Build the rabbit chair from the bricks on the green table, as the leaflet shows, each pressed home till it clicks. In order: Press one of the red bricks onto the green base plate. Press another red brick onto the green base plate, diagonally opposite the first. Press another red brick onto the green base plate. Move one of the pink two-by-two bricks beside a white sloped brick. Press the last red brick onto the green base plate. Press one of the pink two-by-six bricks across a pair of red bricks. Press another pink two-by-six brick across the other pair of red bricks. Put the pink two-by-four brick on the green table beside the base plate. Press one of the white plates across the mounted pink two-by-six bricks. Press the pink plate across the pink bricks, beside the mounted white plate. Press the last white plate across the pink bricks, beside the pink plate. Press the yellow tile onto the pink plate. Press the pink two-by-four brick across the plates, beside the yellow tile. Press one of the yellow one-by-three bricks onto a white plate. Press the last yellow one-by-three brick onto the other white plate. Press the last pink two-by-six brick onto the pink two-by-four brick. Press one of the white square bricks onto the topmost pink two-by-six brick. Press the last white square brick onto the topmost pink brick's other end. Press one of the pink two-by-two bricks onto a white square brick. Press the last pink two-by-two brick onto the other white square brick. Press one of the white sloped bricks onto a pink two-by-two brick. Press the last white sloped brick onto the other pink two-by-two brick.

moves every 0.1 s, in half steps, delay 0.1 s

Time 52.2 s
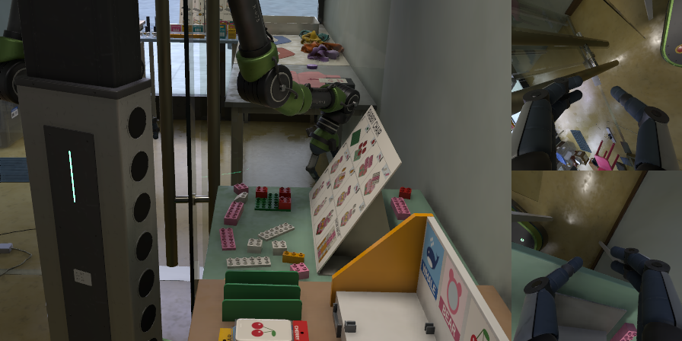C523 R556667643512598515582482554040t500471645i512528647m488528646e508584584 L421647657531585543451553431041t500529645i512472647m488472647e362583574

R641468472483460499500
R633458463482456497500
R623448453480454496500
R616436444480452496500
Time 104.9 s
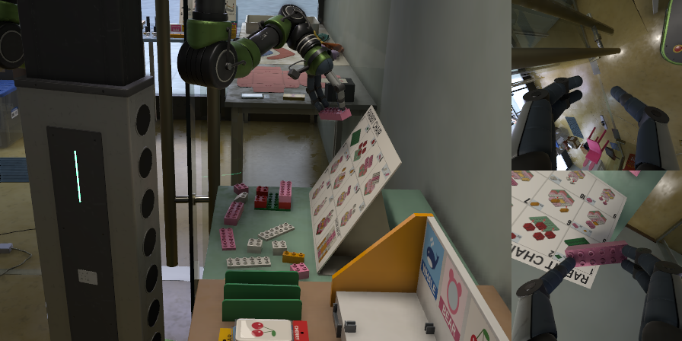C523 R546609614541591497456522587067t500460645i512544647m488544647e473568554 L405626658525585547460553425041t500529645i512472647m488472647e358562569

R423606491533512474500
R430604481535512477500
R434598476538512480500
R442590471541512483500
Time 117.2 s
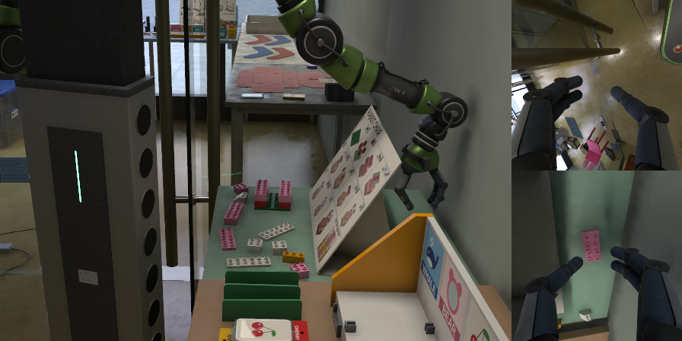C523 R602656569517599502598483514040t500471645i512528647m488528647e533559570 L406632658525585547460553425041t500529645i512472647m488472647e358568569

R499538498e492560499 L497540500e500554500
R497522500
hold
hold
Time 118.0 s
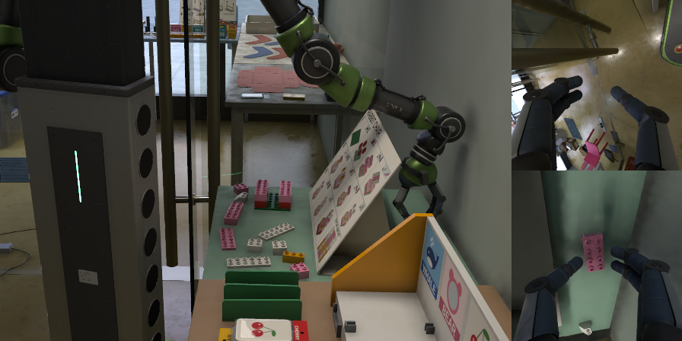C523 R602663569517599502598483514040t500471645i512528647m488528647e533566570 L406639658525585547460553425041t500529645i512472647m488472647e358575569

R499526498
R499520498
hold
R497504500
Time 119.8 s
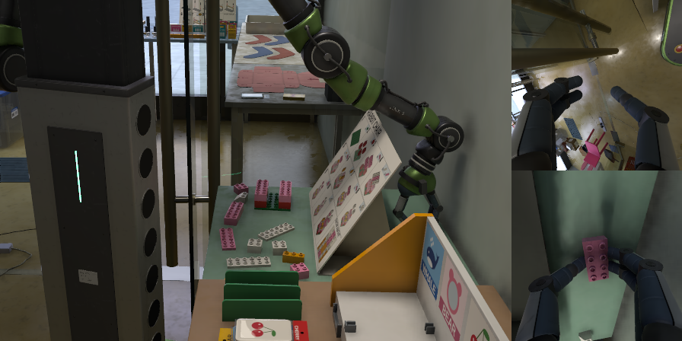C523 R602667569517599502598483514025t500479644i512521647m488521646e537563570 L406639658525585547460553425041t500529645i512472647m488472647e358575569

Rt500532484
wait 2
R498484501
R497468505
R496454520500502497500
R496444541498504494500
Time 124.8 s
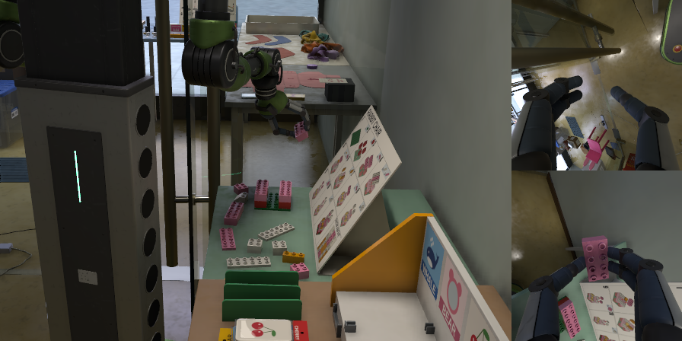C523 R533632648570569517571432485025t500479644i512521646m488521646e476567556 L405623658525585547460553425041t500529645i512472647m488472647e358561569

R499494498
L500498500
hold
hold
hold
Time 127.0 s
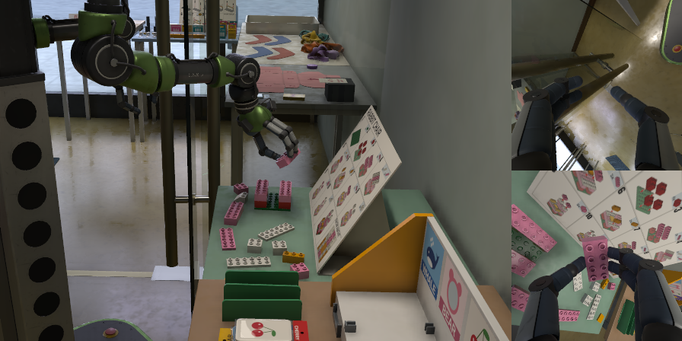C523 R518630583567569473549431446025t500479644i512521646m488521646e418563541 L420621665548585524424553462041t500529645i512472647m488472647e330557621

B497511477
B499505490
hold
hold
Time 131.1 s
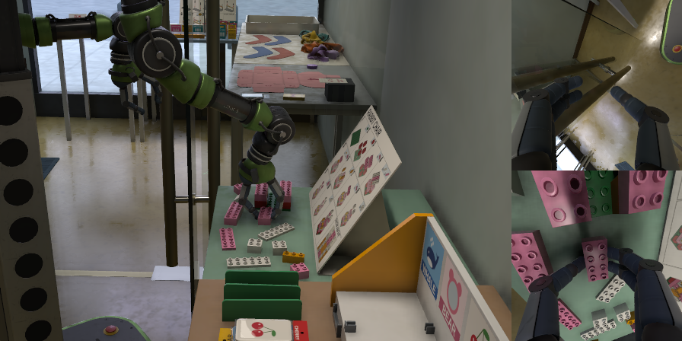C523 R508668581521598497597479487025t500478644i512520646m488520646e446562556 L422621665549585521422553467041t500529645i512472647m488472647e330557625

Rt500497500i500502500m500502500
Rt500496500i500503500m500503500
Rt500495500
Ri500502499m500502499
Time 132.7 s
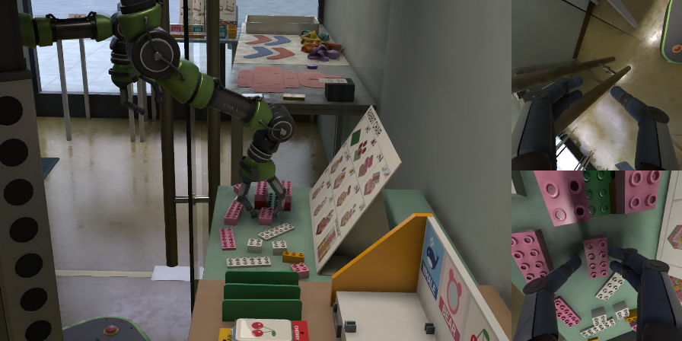C523 R508665581520598497597479487041t500468646i512526646m488526647e444562555 L423621665549585521422553467041t500529645i512472647m488472647e330557625

R497452466501496510500t500485500i500519501m500519500
R490462431502492517500t500486500i500518501
R486476393503486524500
R479490361501482526500
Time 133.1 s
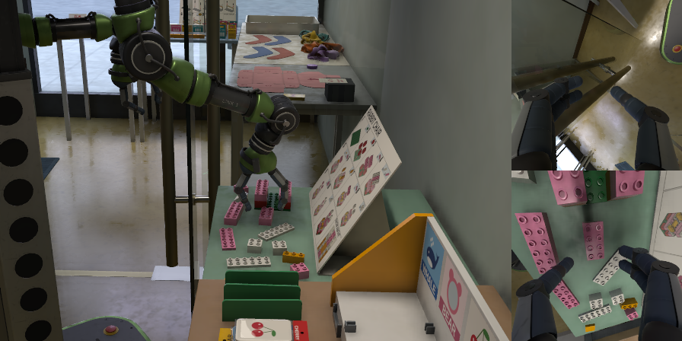C523 R507658572513599499599487491071t500455646i512543647m488543647e442563553 L422621665549585521422553467041t500529645i512472647m488472647e330557625

R473500342500480521500
R469504335500480516500
R465504333498480510500m500501500
R466504343498480507500
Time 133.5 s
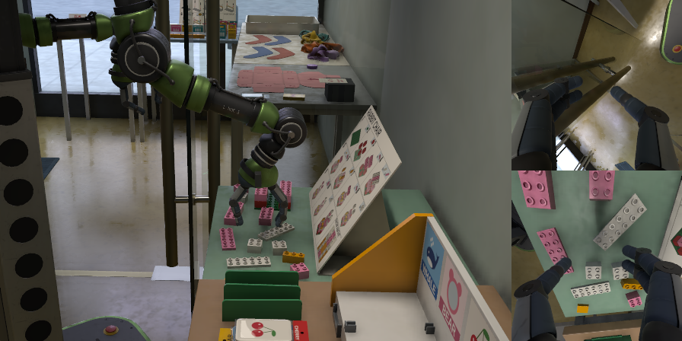C523 R503659550504600501600496500074t500454646i512544647m488545647e442563549 L423621665549585521422553467041t500529645i512472647m488472647e330557625

R468506363498482504500
R474512395498486504500
R483518432
R492520464
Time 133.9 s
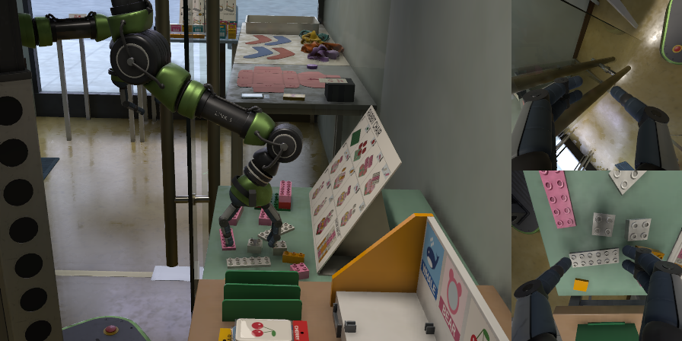C523 R498660528501600501600499510074t500454646i512545647m488545647e442563545 L422621665549585521422553467041t500529645i512472647m488472647e330557625

R495514486497498500500
hold
R499500498
hold
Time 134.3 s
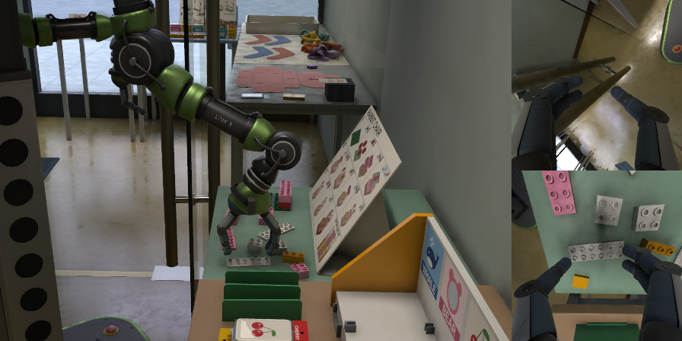C523 R498662526501600500599499511074t500454646i512545647m488545647e443563545 L423621665549585521422553467041t500529645i512472647m488472647e330557625

hold
hold
R498512501
R498522501
R498528501
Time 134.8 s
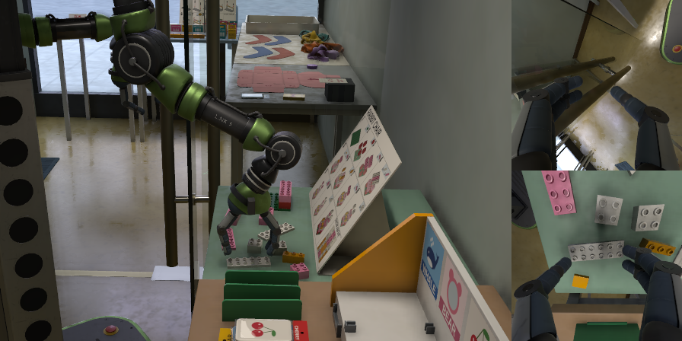C523 R498662526501600500599499511074t500454646i512545647m488545647e443562545 L422621665549585521422553467041t500529645i512472647m488472647e330557625

R498524501500498500500
R497516500
R499510498
hold
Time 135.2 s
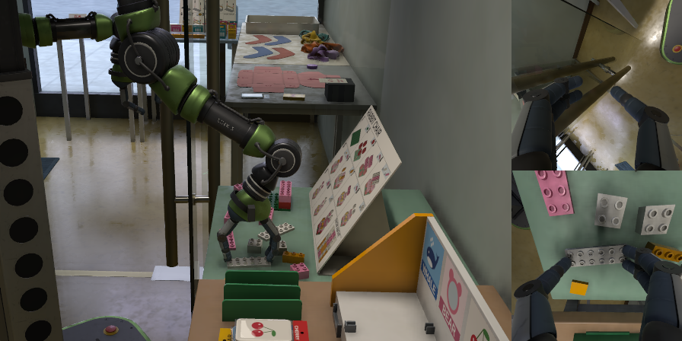C523 R498667527501600500599499511074t500454646i512544647m488545647e446562544 L423621665549585521422553467041t500529645i512472647m488472647e330557625

R497504500i500501499
Rt500500499
Rt500503499i500496500m500496500
Rt500504500i500494501m500495500
Rt500505500
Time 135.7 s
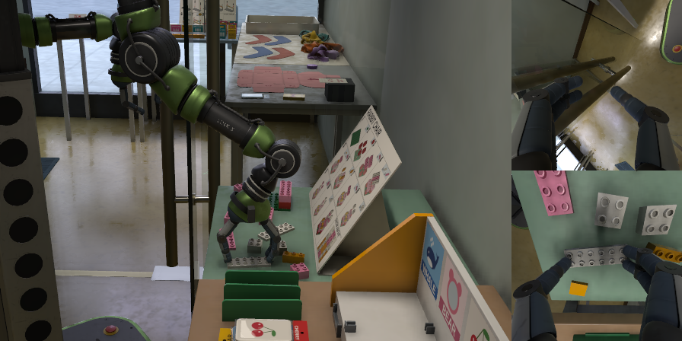C523 R498667527501600500599499511073t500454645i512544646m488545646e446562544 L422621665549585521422553467041t500529645i512472647m488472647e330557625

Rt500506500m500495500
Ri500495500m500495500
Rt500505500m500495500
Rt500505500m500495500
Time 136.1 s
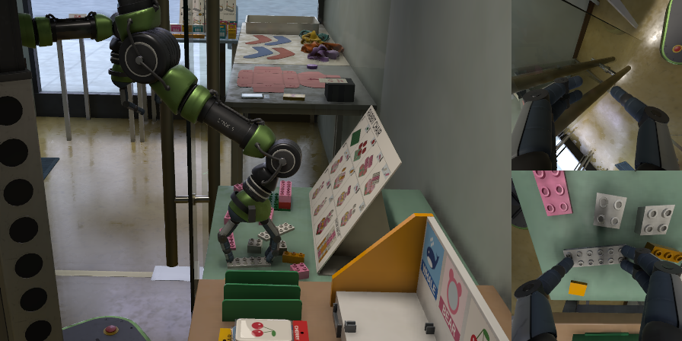C523 R498667527501600500599499511067t500458645i512542646m488542646e446562544 L422621665549585521422553467041t500529645i512472647m488472647e330557625

Rt500501500i500495500
Rm500499500
Rt500505500i500496500m500496500
Rt500513499i500490500m500490500
Rt500521497i500485499m500485499
Rt500522496i500483498m500483498
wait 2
R497488500
R498472504500496503500
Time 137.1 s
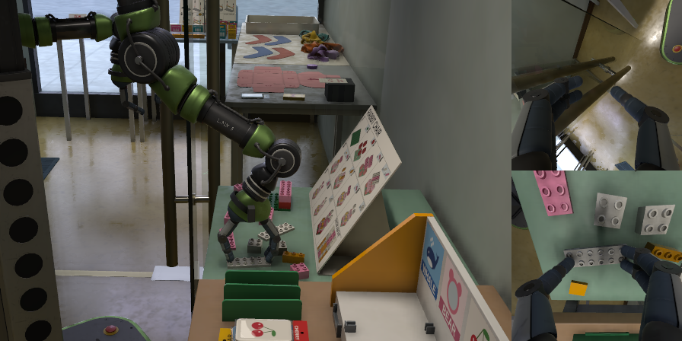C523 R498667527501600500599499511067t500458645i512542647m488542647e445562544 L422621665549585521422553467041t500529645i512472647m488472647e330557625

R503454516498482501500
R509444532500466500500
R512446553500444500500
R518452569500428500500
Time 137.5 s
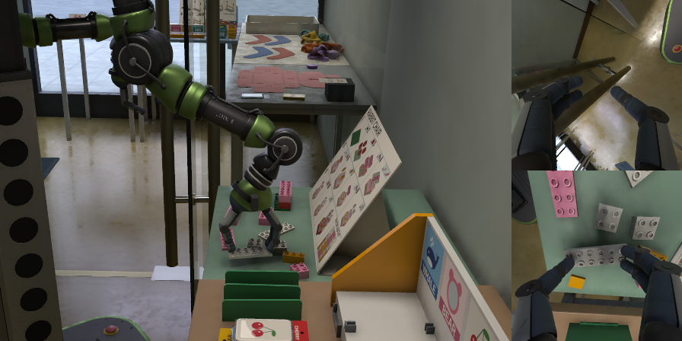C523 R500659530501600500597499526067t500458645i512542647m488542647e440563546 L423621665549585521422553467041t500529645i512472647m488472647e330557625

R519462579500418500500
R522470585500414500500
R519478588500414500500
R517482589500414500500
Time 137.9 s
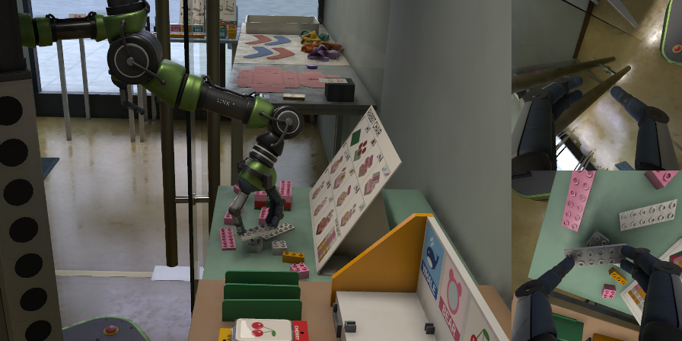C523 R503654542501600500579500562067t500458645i512542647m488542647e437563549 L422621665549585521422553467041t500529645i512472647m488472647e330557625

R516486590500414500500
R516486590503414500500
R514490592503412500500
R514492592501412502500
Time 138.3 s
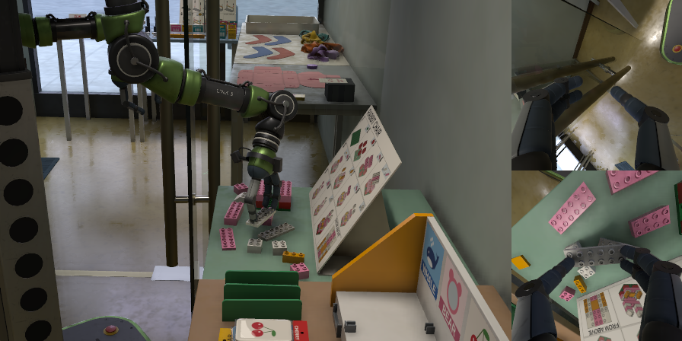C523 R505652556500600500541500591067t500458645i512542647m488542647e436564551 L422621665549585521422553467041t500529645i512472647m488472647e330557625

R514494592500412500500
R514494592500414500500
R513494590502414499500
R514494592503414500500
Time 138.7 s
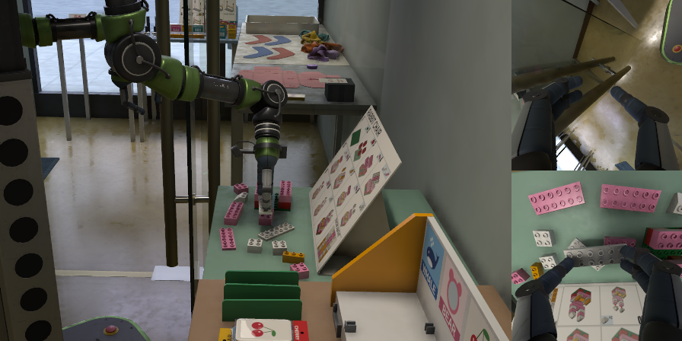C523 R508651571500600500494500600067t500458645i512542647m488542647e435564553 L423621665549585521422553467041t500529645i512472647m488472647e330557625

R511494591503412500500
R513496593503412500500
R511496591502412499500
R513496593502414499500
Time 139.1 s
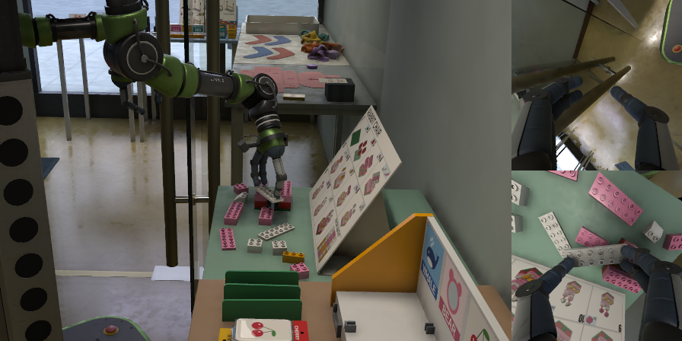C523 R510650586499600500448499585067t500458645i512542647m488542647e435563555 L422621665549585521422553467041t500529645i512472647m488472647e330557625

R511496591502414499500
R511496591502414499500
R511496589502414499500
R512494586502418499500
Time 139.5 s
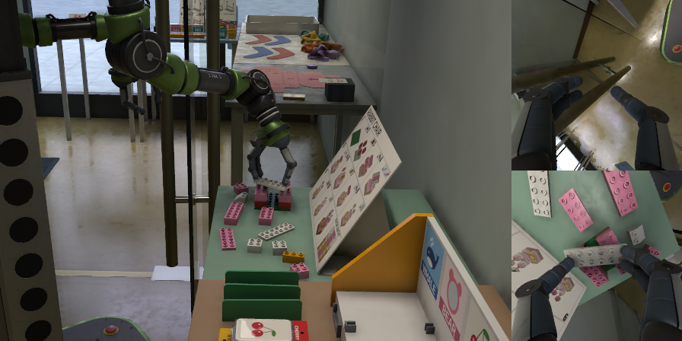C523 R512650601499600500414499551067t500458645i512542647m488542647e436563557 L422621665549585521422553467041t500529645i512472647m488472647e330557625

R509498574502428499500
R506504561500442500500
R503514540501460502500
R501520523501476502500
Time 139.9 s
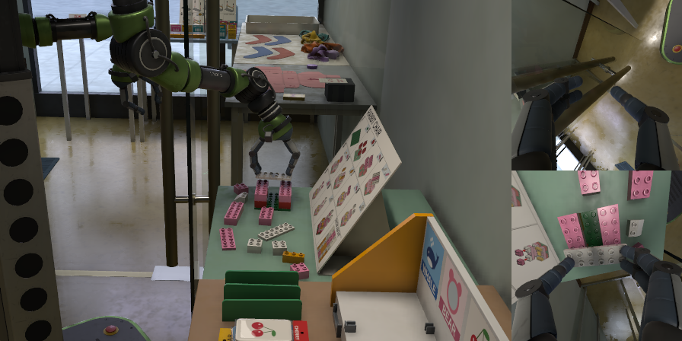C523 R514650614499600499401499512067t500458645i512542647m488542647e439562561 L422621665549585521422553467041t500529645i512472647m488472647e330557625

R499518508
hold
R500502500502500499500
hold
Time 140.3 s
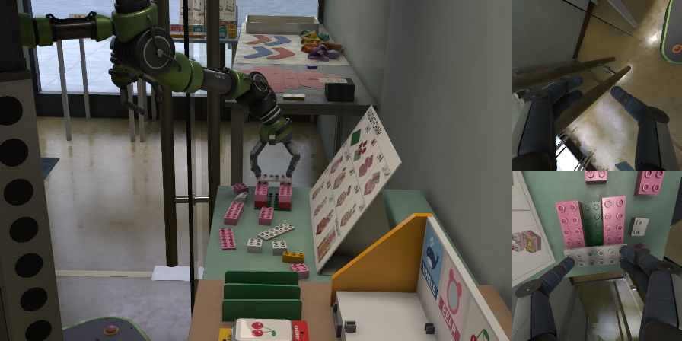C523 R514653615499600500400499507067t500458645i512542647m488542647e440562562 L422621665549585521422553467041t500529645i512472647m488472647e330557625

hold
R497498500
R497500500
R496502498
R497506497
R499508498
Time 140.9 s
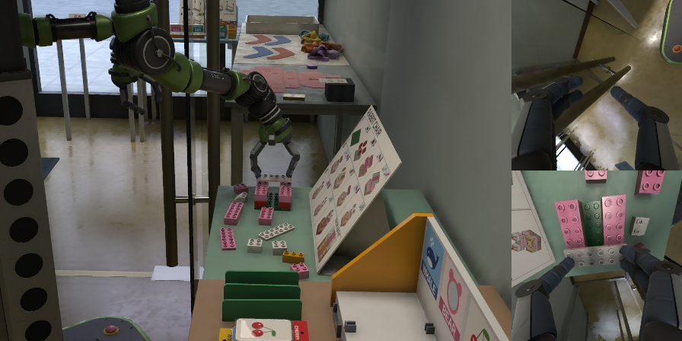C523 R514653615499600500400499507067t500458645i512542647m488542647e440562562 L422621665549585521422553467041t500529645i512472647m488472647e330557625

R499508498
R500506500
R500504500
R501502502
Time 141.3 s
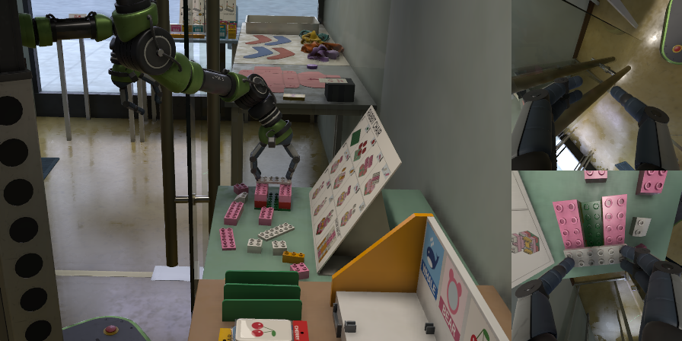C523 R514654615499600500400499507067t500458645i512542647m488542647e440562562 L422621665549585521422553467041t500529645i512472647m488472647e330557625

R501502502
R501502502
R500508500
R496520495
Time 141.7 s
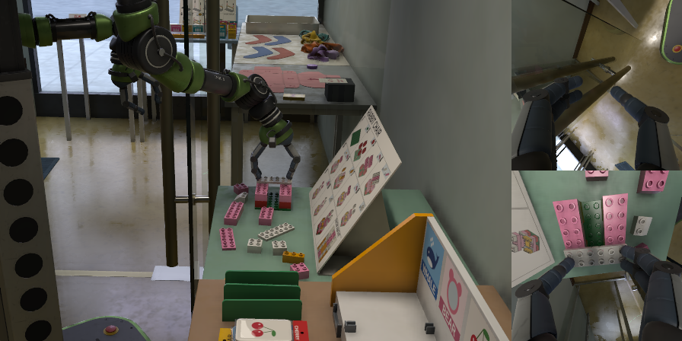C523 R515655615499600500400499507067t500459645i512542647m488542647e441562563 L422621665549585521422553467041t500529645i512472647m488472647e330557625

R493530492
R491538492
R491540492
R491538492
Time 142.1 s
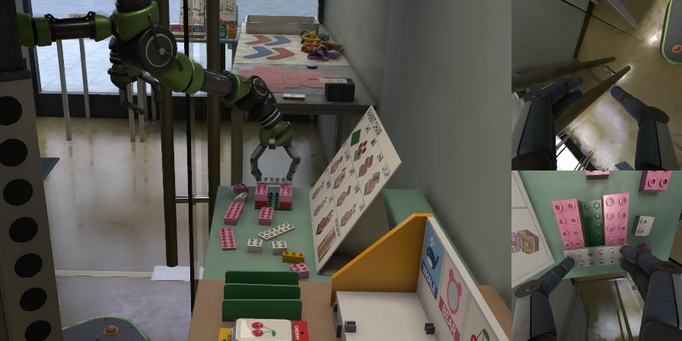C523 R514656615499600501400499507067t500458645i512542646m488542646e442561564 L422621665549584521422554467041t500529645i512472647m488472647e330557625

R493528492
R496512495
R498504494
hold
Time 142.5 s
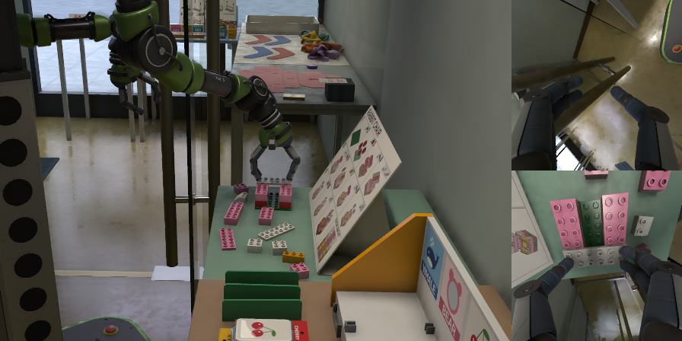C523 R514656615499600501400499507067t500458645i512542646m488542646e441562563 L422621665549585521422553467041t500529645i512472647m488472647e330557625

R496504495
R496504495
hold
hold
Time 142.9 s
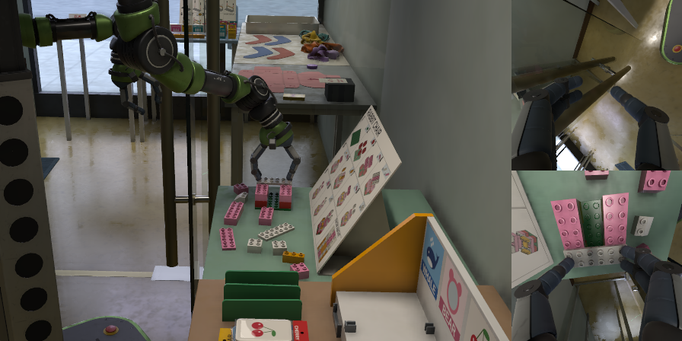C523 R514656615499600500400499507067t500458645i512542646m488542646e441562563 L422621665549585521422553467041t500529645i512472647m488472647e330557625

R496502495
Rt500515498i500488499m500488499
Rt500504500i500497500m500497500
R497500497t500496501i500503501m500503501
Rt500494501i500504501m500504501
R497498497t500493501i500505501m500505501
R496484495500502500500t500494500i500504500m500504500
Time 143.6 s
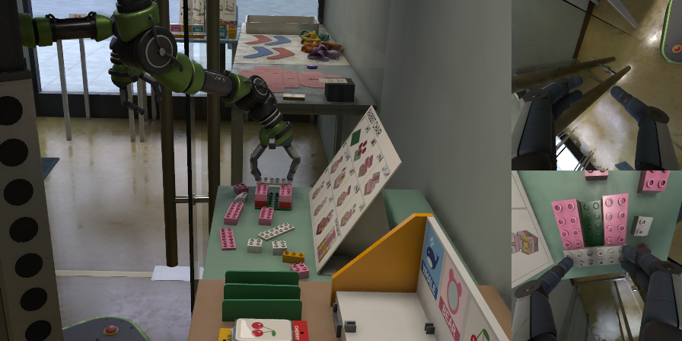C523 R514655615499600500400499507074t500454646i512545647m488545647e441562563 L422621665549585521422553467041t500529645i512472647m488472647e330557625

R496470493500504500500i500502500
R490460480500512500500t500499500i500500499m500500499
R481462463499522498500t500501500
R467476433499540498500t500502500i500499500m500499500
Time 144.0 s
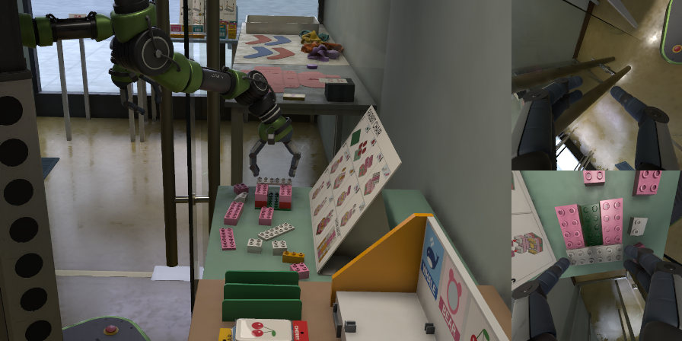C523 R514651614499600500401499511079t500451646i512547647m488547647e439562561 L423621665549585521422553467041t500529645i512472647m488472647e330557625

R456490408499558498500t500502500i500499500m500499500
R446506385499572498500t500504500i500496500m500496500
R440516371499580498500t500501500i500499500m500499500
R436522367499584498500
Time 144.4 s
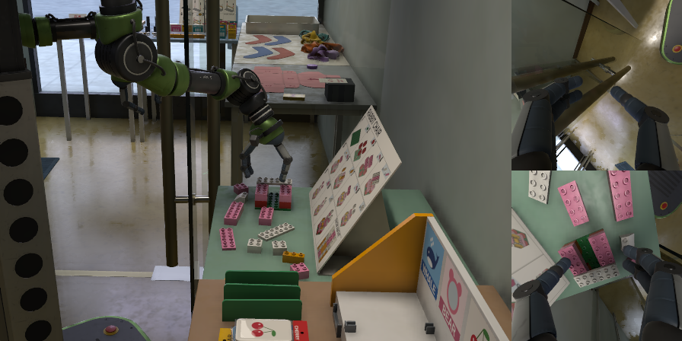C523 R506650597500600500411500546073t500454646i512544646m488544646e429564552 L422621665549585521422553467041t500529645i512472647m488472647e330557625

R435524363499586498500
R434524364500586500500i500501500
R436526364500586500500
R437528371500582500500
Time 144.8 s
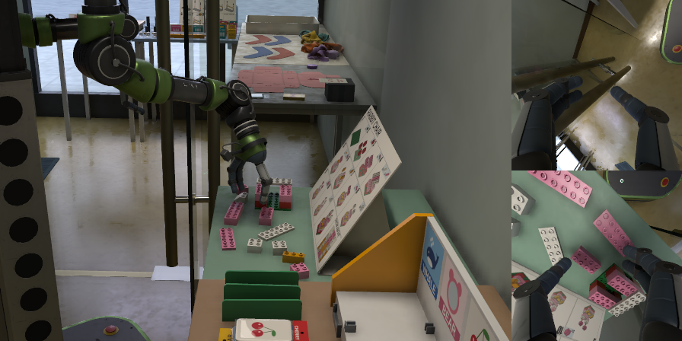C523 R497654578500600501437500578074t500453646i512545647m488545646e422564546 L422621665549585521422553467041t500529645i512472647m488472647e330557625

R442528380497578500500
R449526396497566500500
R460526415497554500500
R471526443500536500500
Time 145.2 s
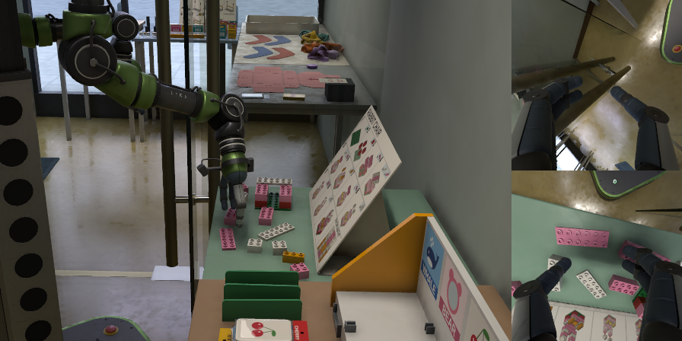C523 R487658557501600500478500598074t500453646i512545646m488545646e413563543 L422621665549585521422553467041t500529645i512472647m488472647e330557625

R484526466500522500500
R491520484
hold
hold
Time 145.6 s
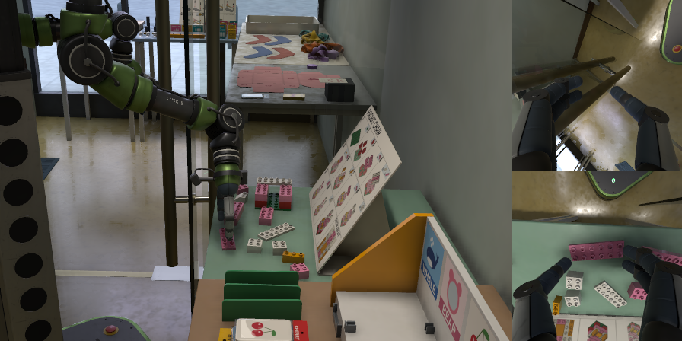C523 R485662553501600500488500599074t500453646i512545646m488545646e413563544 L422621665549585521422553467041t500529645i512472647m488472647e330557625

hold
hold
R498510501
R498522501
R498528501
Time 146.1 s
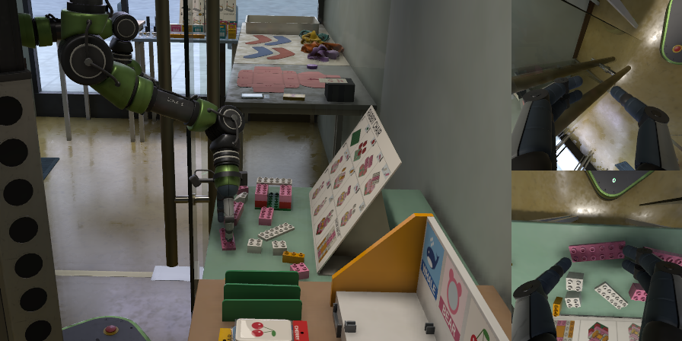C523 R485663553500600500488500599074t500453646i512545646m488545646e413563544 L422621665549585521422553467041t500529645i512472647m488472647e330557625

R501524502
R500516500
R500510500
hold
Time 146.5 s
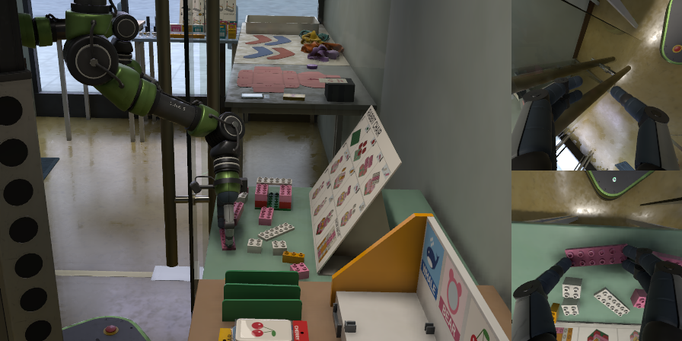C523 R485667553500600500487500599074t500453646i512545646m488545646e415563545 L422621665549585521422553467041t500529645i512472647m488472647e330557625

Rm500501500
hold
Rt500504500i500496500m500496500
Rt500505500i500495500m500495500
R499504498
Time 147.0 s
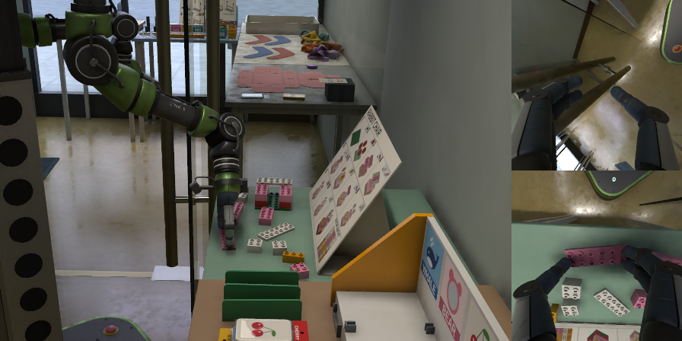C523 R485667553501600501487499599073t500455646i512545646m488544646e415563545 L422621665549585521422553467041t500529645i512472647m488472647e330557625

R499504498t500505500i500495500m500495500
Rt500505500i500495500m500495500
hold
Rt500505500i500500501m500499501
Rt500503500i500497501m500497501
Rt500511499i500491500m500491500
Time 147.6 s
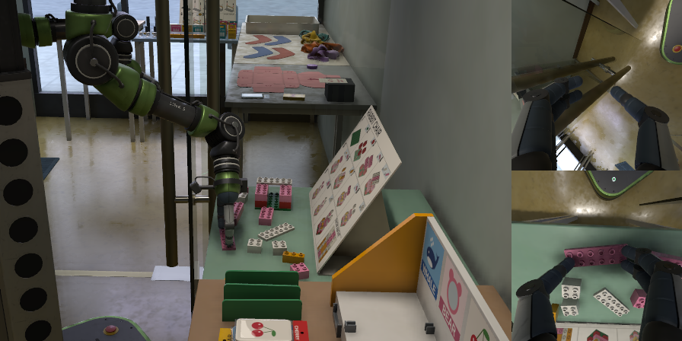C523 R485667553501600501488499599067t500459646i512544646m488543646e415563545 L422621665549585521422553467041t500529645i512472647m488472647e330557625

Rt500518497i500485499m500485499
Rt500521496i500482498m500482498
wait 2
R500488500
R500472503497496500500
R509454516497486500500
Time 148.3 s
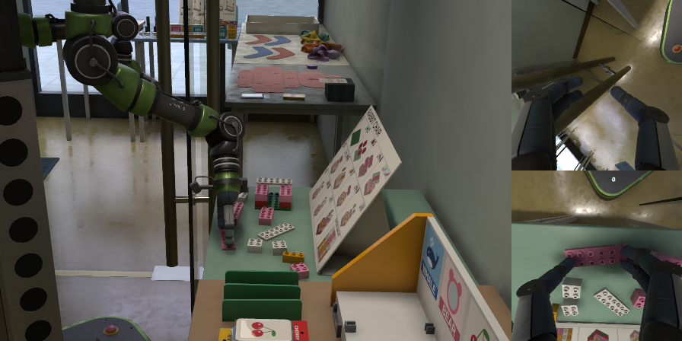C523 R485666553500600501488499599067t500459645i512543647m488543647e415563545 L422621665549585521422553467041t500529645i512472647m488472647e330557625

R516444534498474501500
R533444562500454500500
R544452584500436500500
R554460601500424500500
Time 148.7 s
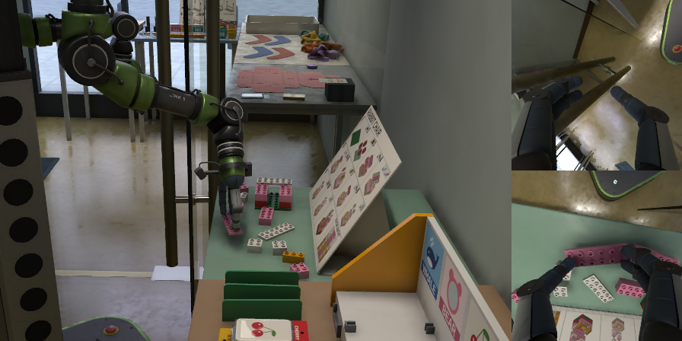C523 R489657561500600500467500594067t500459645i512543647m488543647e414563543 L422621665549585521422553467041t500529645i512472647m488472647e330557625

R561468612500418500500
R562472616500416500500
R563476617500414500500
R561478617501414502500
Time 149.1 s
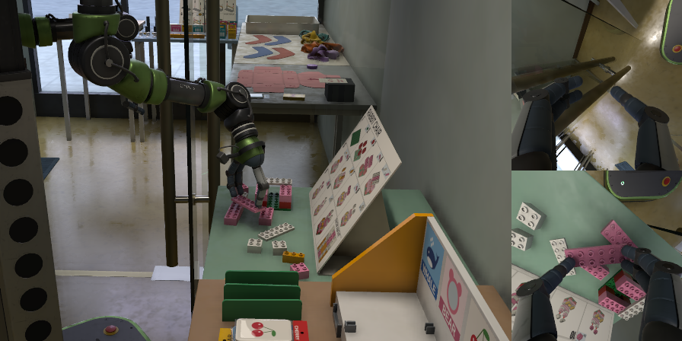C523 R498653577500600499433500574067t500459645i512543647m488543647e420564545 L422621665549585521422553467041t500529645i512472647m488472647e330557625

R561480617501414502500
R558482611503418500500
R554486604503424500500
R546492585503436500500
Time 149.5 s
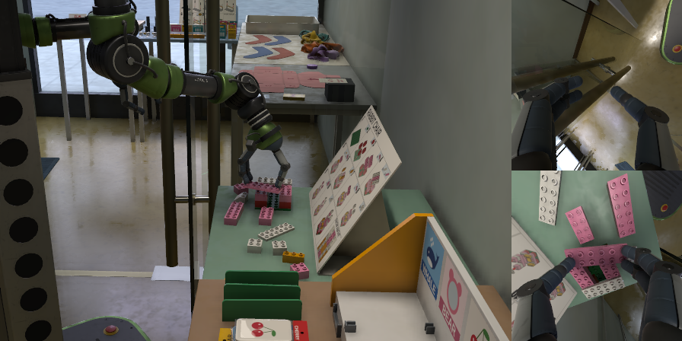C523 R509650598499600499405499531067t500459645i512543647m488543647e430564552 L422621665549585521422553467041t500529645i512472647m488472647e330557625

R535500567503450500500
R521512542501468502500
R510522523500482500500
hold
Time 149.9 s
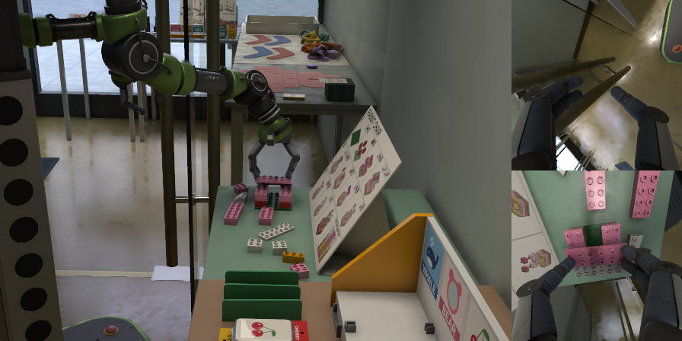C523 R514650606499600500400499509067t500459645i512543647m488543647e434563556 L423621665549585521422553467041t500529645i512472647m488472647e330557625

R498512501
hold
R499500498502500499500
hold
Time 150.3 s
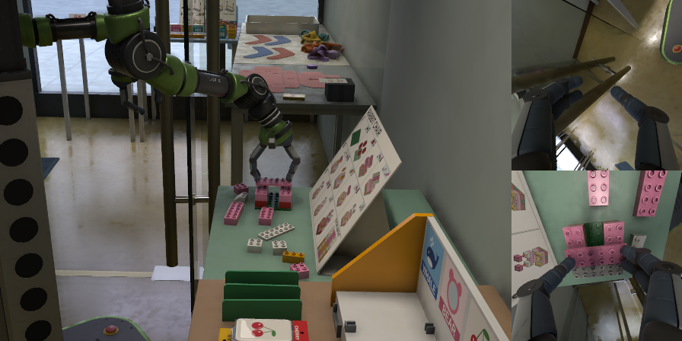C523 R514652607499600499400499507067t500459645i512543647m488543647e436563557 L422621665549585521422553467041t500529645i512472647m488472647e330557625

hold
hold
R499502498
R497504500
R498506501
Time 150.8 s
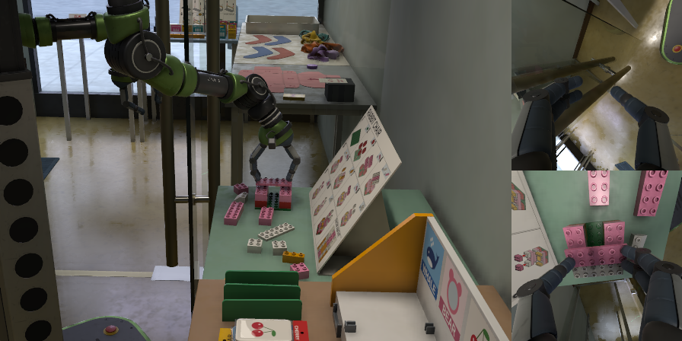C523 R514652607499600500400499507067t500459645i512543647m488543647e436563557 L422621665549585521422553467041t500529645i512472647m488472647e330557625

R498508501
R500506503
R500506503
R501504502
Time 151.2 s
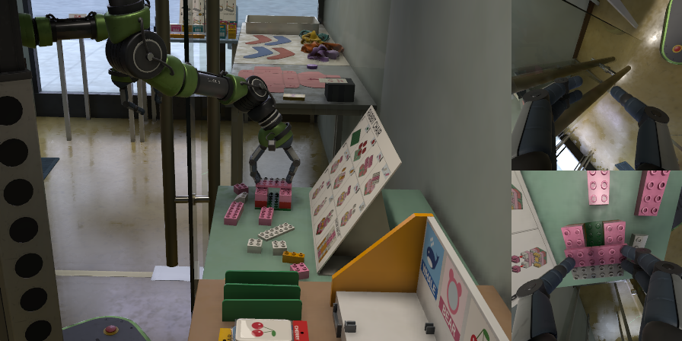C523 R514654607499600500400499507067t500459645i512543647m488543647e436563558 L422621665549585521422553467041t500529645i512472647m488472647e330557625

hold
R502502499
R502504499
R499514496
